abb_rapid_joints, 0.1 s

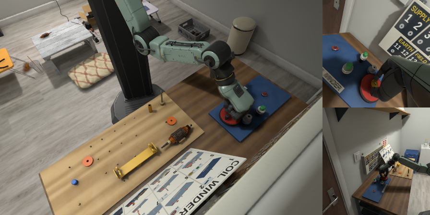R joints -33 23 91 -1 -76 1, 608 368 62, 0 0 -100, 85 53 0, 11, tips 18 36 149, 22 77 150, 8 54 84, -13 50 74. Torso joints 697. Base. Camera 902 35 673, -54 9 -84, 23 97 -5
MoveAbsJ [-33.5,22.6,90.7,-1.0,-76.3,1.5], vmax, fine, tool0;
g_MoveTo 10.6;
Set_thumb [17.7,35.5,148.7];
Set_index [21.7,76.7,149.9];
Set_middle [8.3,53.7,83.9];
Set_ring [-13.5,49.6,74.4];
Set_torso [697.2];
Set_base [0.0,0.0,0.0];

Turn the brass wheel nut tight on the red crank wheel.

MoveAbsJ [-33.6,22.7,90.7,-1.1,-76.3,1.6], vmax, fine, tool0;
g_MoveTo 14.9;
Set_thumb [19.7,31.5,148.7];
Set_index [20.7,80.7,149.9];
Set_middle [8.3,53.7,83.2];
Set_ring [-13.5,49.6,74.6];
Set_base [0.1,0.0,0.0];
